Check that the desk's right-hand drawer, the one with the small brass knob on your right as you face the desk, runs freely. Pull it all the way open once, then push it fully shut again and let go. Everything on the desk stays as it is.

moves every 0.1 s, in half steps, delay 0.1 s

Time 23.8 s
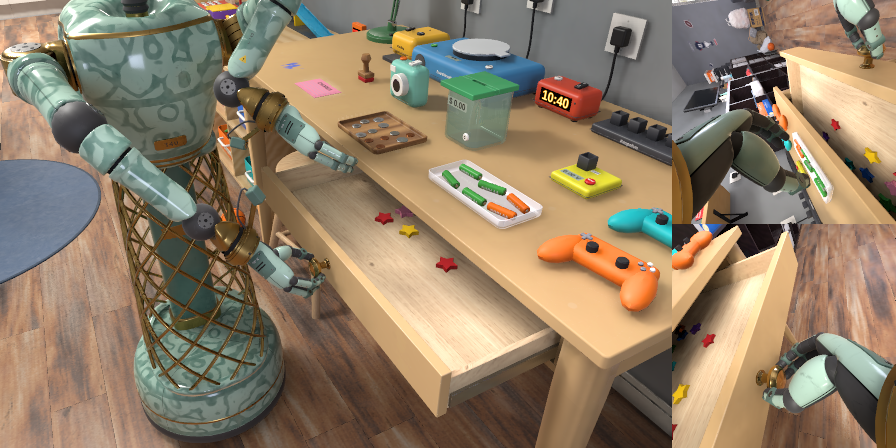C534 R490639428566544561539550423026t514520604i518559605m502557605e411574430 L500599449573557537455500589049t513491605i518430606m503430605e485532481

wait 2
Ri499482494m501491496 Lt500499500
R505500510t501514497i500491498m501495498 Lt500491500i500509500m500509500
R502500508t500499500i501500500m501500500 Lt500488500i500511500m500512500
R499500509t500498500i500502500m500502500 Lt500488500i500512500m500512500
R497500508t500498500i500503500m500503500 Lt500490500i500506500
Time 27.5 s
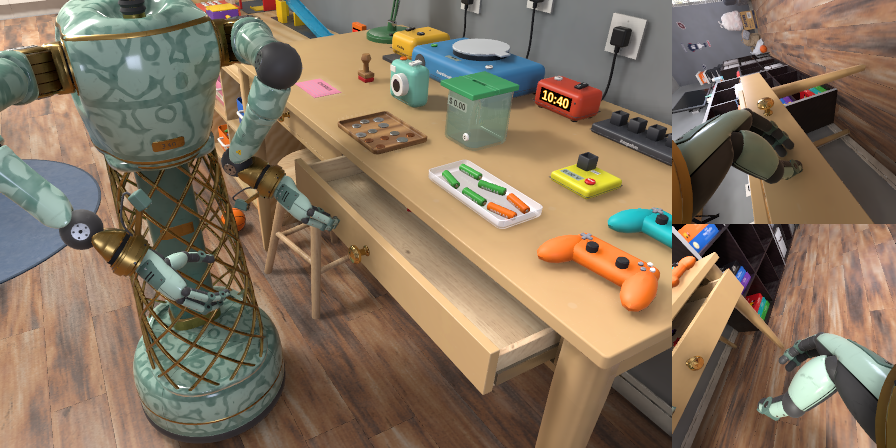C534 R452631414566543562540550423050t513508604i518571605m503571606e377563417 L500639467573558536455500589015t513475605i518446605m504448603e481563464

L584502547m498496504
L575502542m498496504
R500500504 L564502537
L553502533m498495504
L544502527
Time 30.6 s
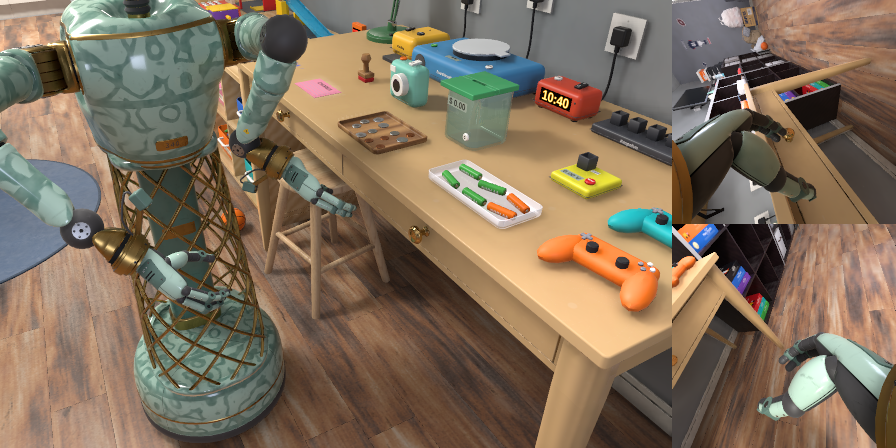C534 R451631414566543561539550423050t513508604i518571605m503571606e376563417 L499630467573558537454500589070t513502605i518420605m504419606e479555465

done
